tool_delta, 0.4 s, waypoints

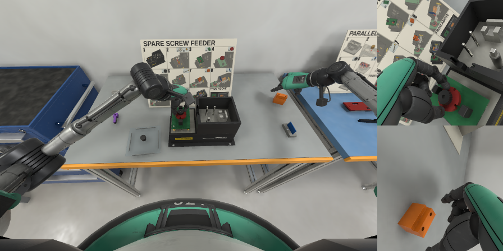R 477 444 538, 32 82 47, -91 12 40, 63, tips 15 -7 124, 15 100 126, 6 43 74, -10 40 66, -21 39 59. L -33 384 356, 0 100 2, -48 1 -88, 9, tips 1 -30 125, 28 -63 126, 6 -44 73, -10 -42 64, -21 -40 58. Base. Head 0 52. Camera 1414, 0 80 60, 100 0 0

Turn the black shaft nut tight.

R500500500t500500500i500499500m500500500r500500500l500500500 L500500500500500500498t515497499i487504499m500500500r500500499l500500500
